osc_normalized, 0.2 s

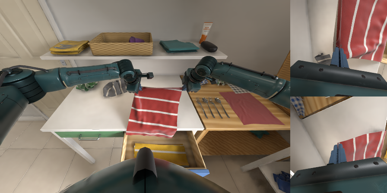R 581 -227 1032, 47 4 -88, -88 1 -47, 2. L 581 32 1033, 51 -21 -84, -82 18 -54, 2. Base. Head 0 43. Camera 112 0 1403, 73 0 -68, 0 -100 0

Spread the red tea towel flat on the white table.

[0.120, -0.002, -0.079, 0.004, -0.046, -0.009, 1.00, 0.122, 0.001, -0.080, 0.012, -0.049, 0.006, 1.00, 0.000, 0.000, 0.000, 0.000, 0.000]
